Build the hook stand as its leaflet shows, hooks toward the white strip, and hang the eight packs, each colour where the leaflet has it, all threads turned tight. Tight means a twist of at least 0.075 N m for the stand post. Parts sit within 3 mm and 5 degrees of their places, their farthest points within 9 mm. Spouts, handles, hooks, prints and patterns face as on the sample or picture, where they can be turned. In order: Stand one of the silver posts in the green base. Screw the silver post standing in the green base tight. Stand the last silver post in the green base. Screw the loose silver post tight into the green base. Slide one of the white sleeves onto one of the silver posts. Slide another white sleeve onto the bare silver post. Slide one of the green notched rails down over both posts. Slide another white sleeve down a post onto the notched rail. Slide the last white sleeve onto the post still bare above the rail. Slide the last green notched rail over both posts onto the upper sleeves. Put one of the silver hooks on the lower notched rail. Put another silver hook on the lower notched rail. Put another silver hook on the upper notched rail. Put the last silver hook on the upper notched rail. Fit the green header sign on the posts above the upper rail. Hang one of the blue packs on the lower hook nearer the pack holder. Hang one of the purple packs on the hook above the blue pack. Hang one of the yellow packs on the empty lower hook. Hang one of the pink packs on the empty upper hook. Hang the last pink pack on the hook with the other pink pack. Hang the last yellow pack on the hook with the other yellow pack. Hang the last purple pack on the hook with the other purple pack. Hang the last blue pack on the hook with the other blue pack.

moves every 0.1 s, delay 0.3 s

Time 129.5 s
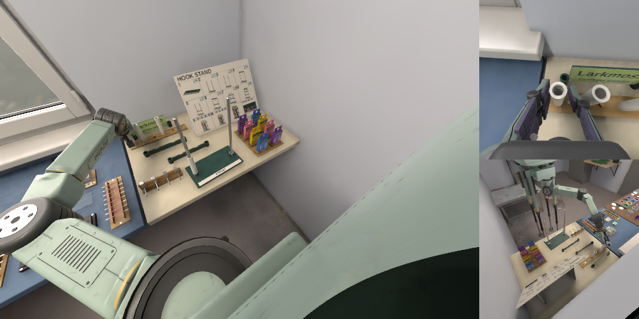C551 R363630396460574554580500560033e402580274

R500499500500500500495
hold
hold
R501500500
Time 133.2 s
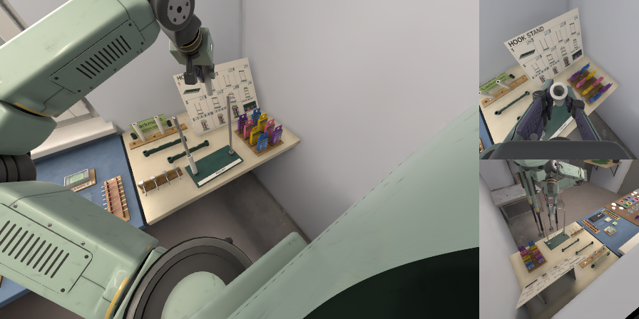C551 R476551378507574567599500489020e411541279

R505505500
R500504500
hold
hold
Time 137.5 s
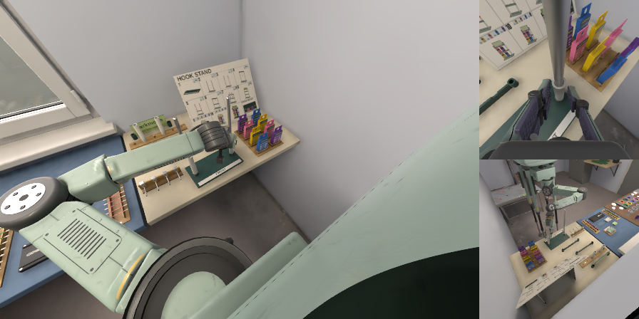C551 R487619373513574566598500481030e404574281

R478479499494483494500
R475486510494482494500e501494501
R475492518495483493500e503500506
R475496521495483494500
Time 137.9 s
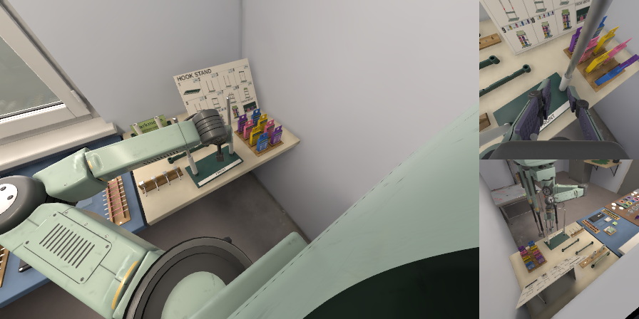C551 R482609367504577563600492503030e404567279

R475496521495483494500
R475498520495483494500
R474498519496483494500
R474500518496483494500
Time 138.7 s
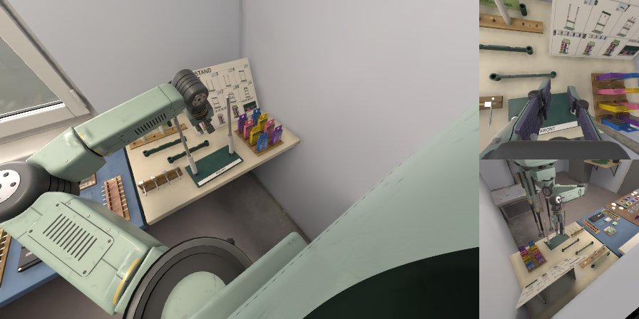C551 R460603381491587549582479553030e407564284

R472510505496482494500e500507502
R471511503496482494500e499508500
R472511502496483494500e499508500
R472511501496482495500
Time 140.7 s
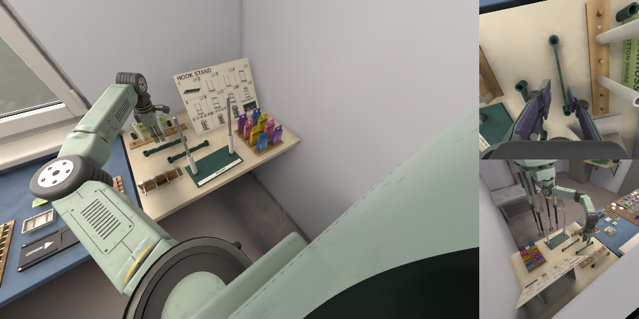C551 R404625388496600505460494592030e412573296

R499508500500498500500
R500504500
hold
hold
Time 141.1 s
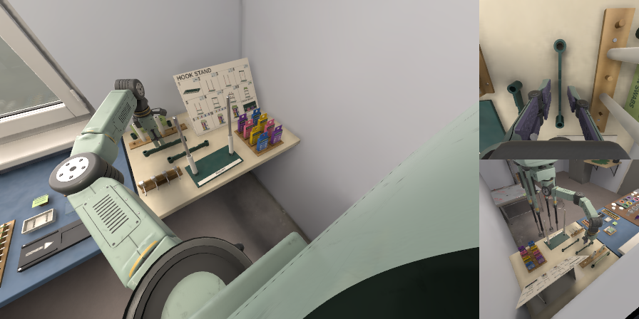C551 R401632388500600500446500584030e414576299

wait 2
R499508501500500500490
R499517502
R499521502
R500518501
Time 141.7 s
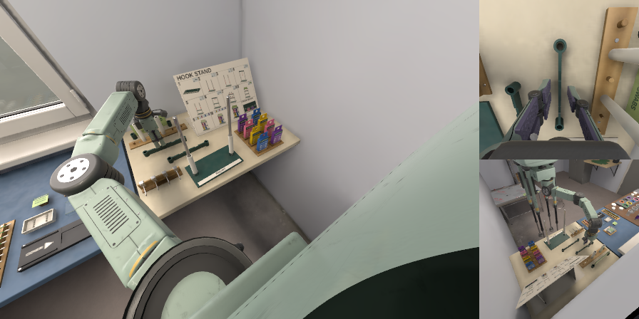C551 R401633388500600500446500584030e414577299

R500511500
hold
hold
R501500500500500500480
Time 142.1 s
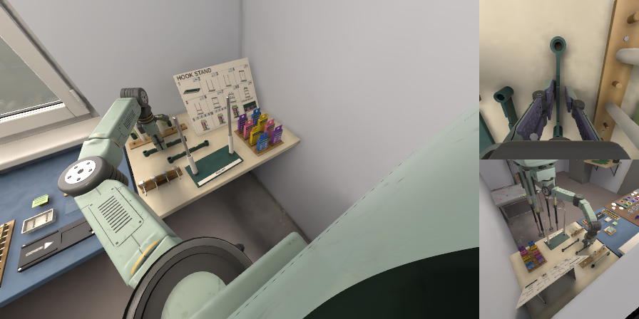C551 R401640389500600500446500584020e415580300

hold
hold
hold
hold
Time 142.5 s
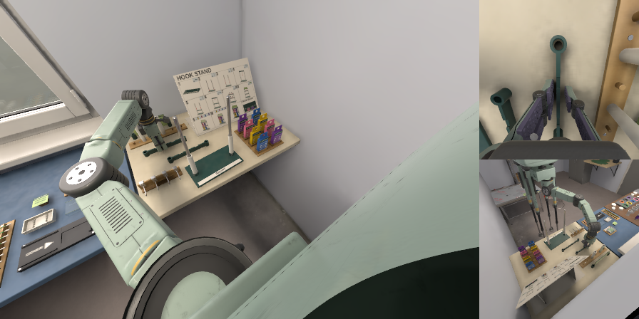C551 R401641389500600500446500584018e415581300

hold
hold
hold
hold
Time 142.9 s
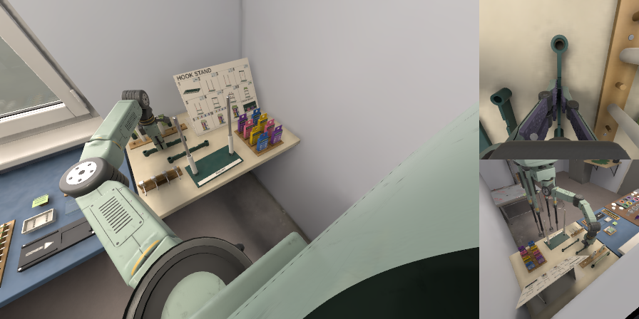C551 R401641389500600500446500584006e415581300

hold
R500490500
R501478499
R508465496
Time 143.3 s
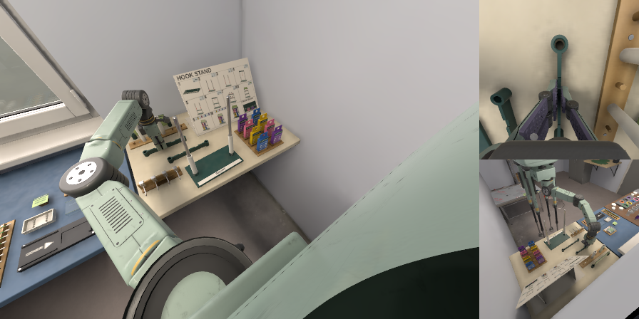C551 R401641389500600500446500584005e415581300

R515458491500499500500
R521455488e493482489
R525455486e494484490
R527456486499499499500
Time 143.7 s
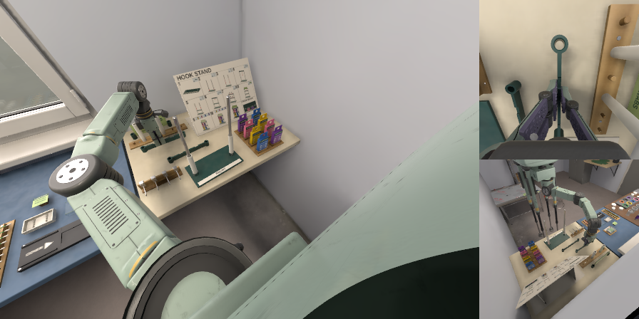C551 R403631388500600500446500584005e414577299

R528455485e497473490
R529456485500498500500e499464491
R530456486e502458489
R531458486499499499500e505463492
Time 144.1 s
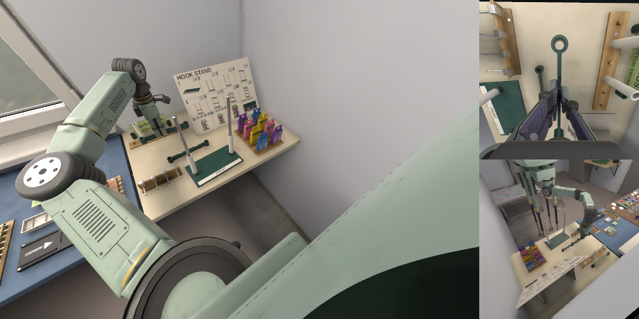C551 R414611382500600500445500583005e411569294

R532457485499499499500
R532458486
R533457486500499499500
R535459486500498499500
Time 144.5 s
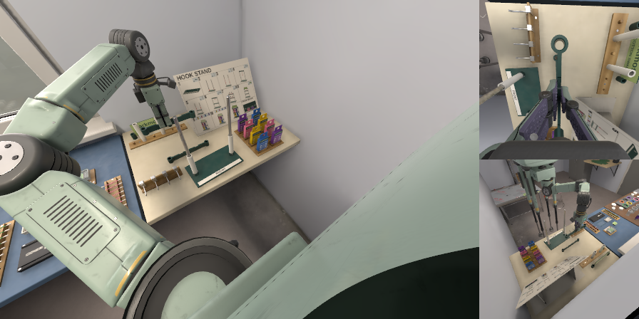C551 R427593376499600500443500582005e411553289

R535462485
R538463485499499500500
R539465485499499500500
R539470485
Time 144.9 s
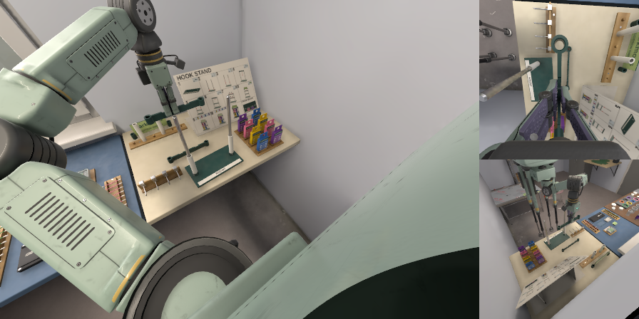C551 R441576370500600501442499581005e414543287

R537476485500499499500e509490505
R530487488500499499500e505497506
R520498492e502500504
R510505496499499500500
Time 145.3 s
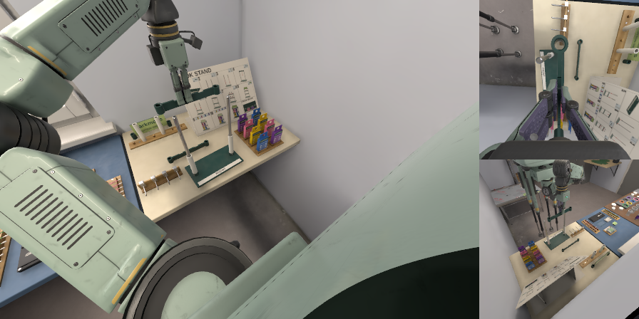C551 R457562363499600500441499581005e419534288

R504506499
R501504500
hold
R499500500
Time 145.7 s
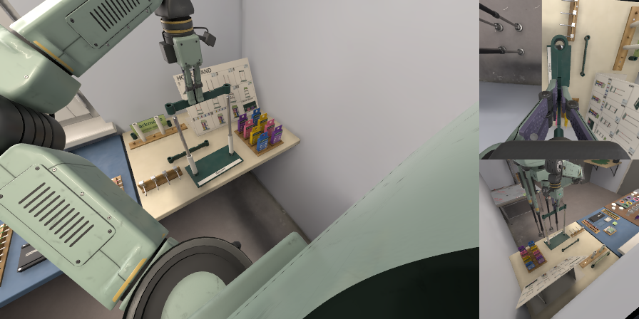C551 R465561360500600500440500580005e421533289

hold
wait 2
R501505501
R501510502501500499500
R501512502
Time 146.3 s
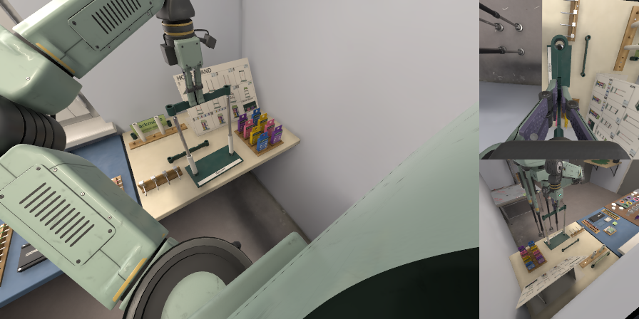C551 R465561360500600500440500580005e420534289

R500512500
R500518500
R499527500
R500541500
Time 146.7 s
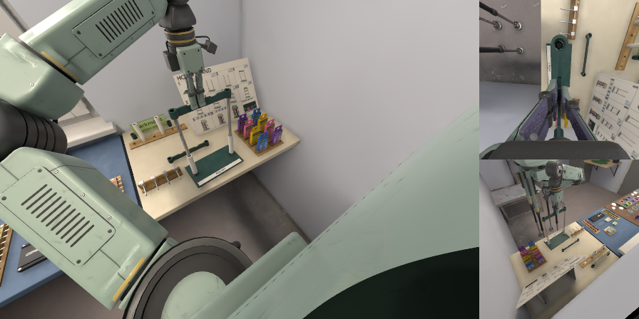C551 R465565361501600501440500580005e419536289

R500550500
R500556500
R500555500
R500549500
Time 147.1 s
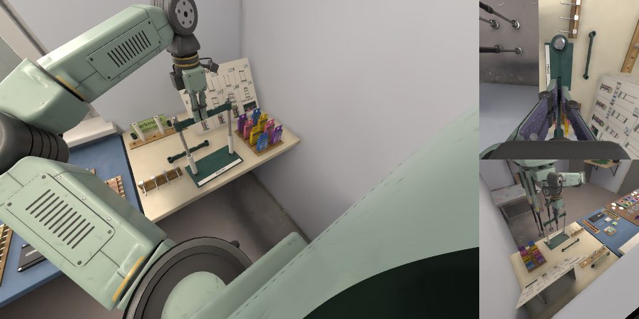C551 R465579361500600500440500580005e416541289

R500540500
R500528500
R500518500
R500508500
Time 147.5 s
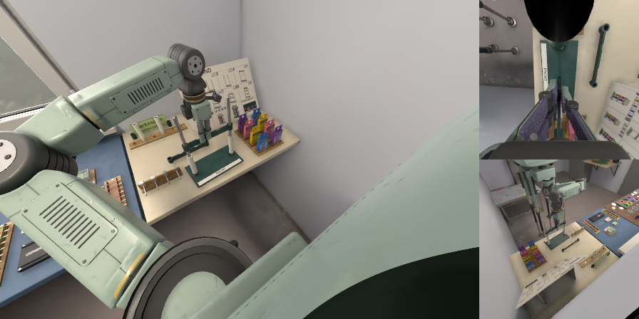C551 R465601361500600500440500580005e412551288

hold
hold
R500501500500500500514
hold
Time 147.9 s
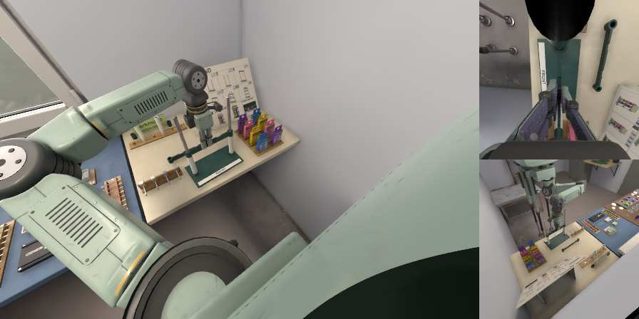C551 R465608361500600500440500580005e411555289

hold
hold
hold
hold
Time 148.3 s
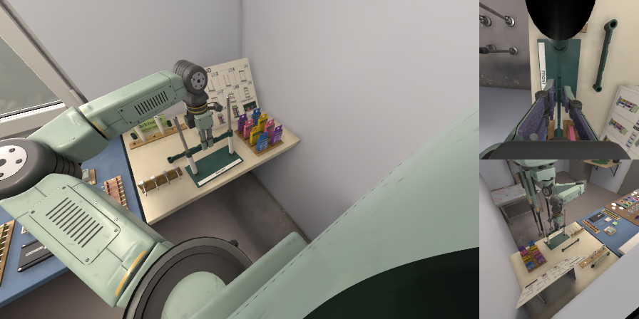C551 R465608361500600500440500580018e411555289

R500490500
R499481500
R496477503500502501500
R491479507499504503516
R480484515499507506500
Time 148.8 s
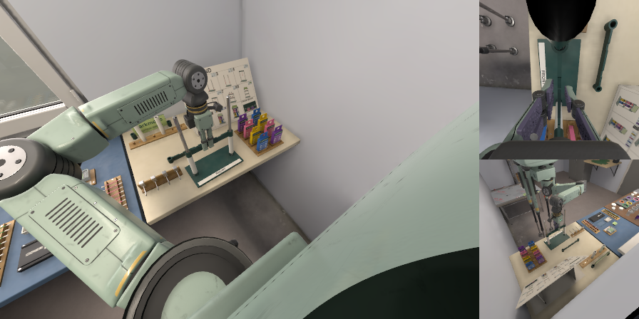C551 R465607361500600500440500580020e411555288

R469490523498510509500
R460496529498512511500
R457500531498513511500
R454503531498513512500
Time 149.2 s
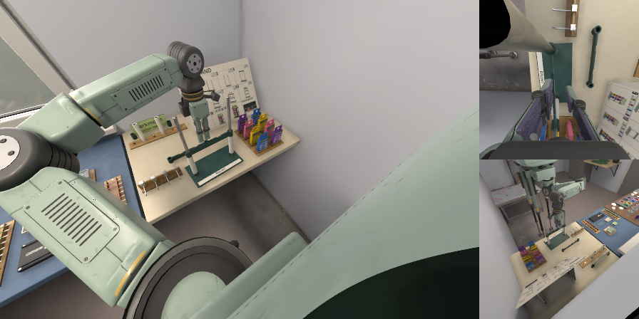C551 R461598364496600500444498583026e413550290

R454504530498513512500
R453507529498513512500
R453508527498513512500
R452510526498513513500
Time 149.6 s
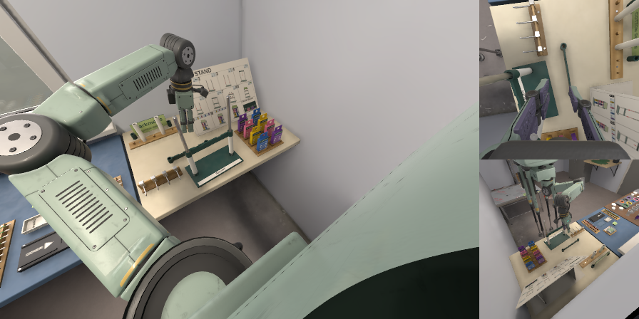C551 R443598376481598498461494592036e417548296

R452511524498513513500
R452513521498512512500
R450515519498513512500
R450517516499513513500
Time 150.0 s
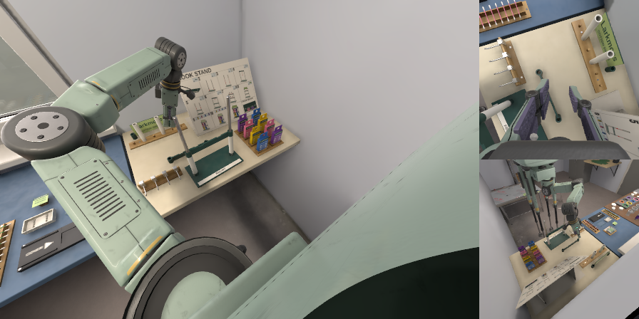C551 R423601388464593499480493598036e421549301

R452519513499512513500
R453523511498512513500
R457526511498512512500
R465524509499510510500
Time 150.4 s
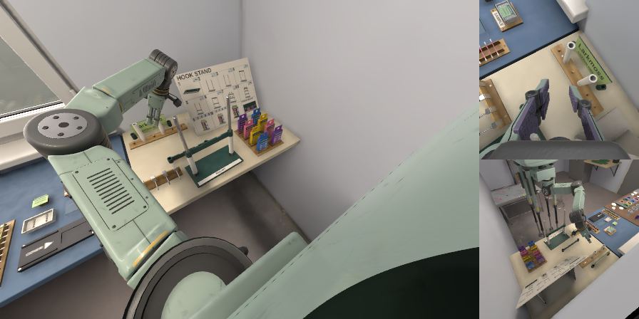C551 R403607396449586504499495600036e422552304

R475520506500507507500
R485513503500504504500
R492509501500502502500
R498504501
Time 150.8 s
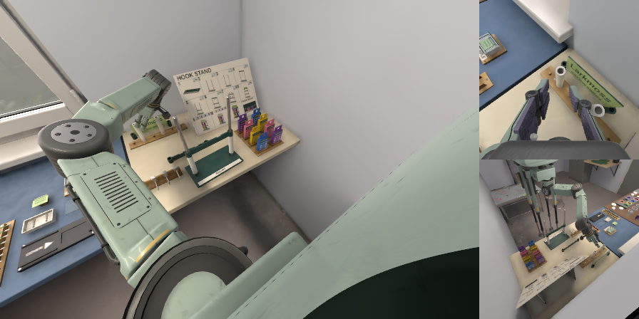C551 R385616400437577510515499599036e421558304

hold
hold
hold
hold
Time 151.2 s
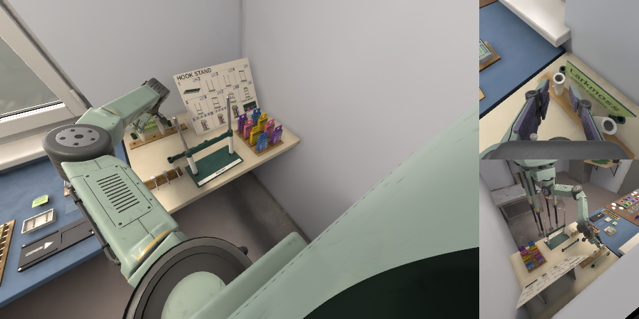C551 R381620401434574513519500598036e420560304

R495505501
R490510502500500500497
R487515503
R486516503
R487515503
R490511503
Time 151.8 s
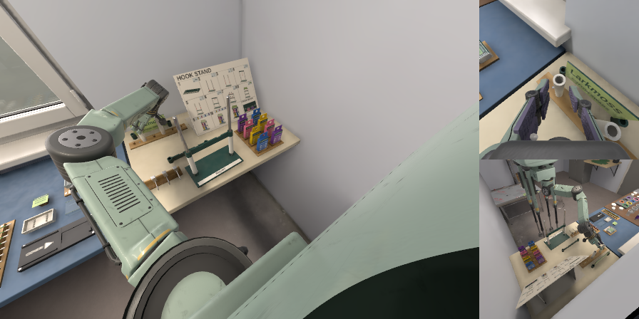C551 R379622401434574513519500598034e420562305

R495506501
R498502500
hold
R500500500500500500485
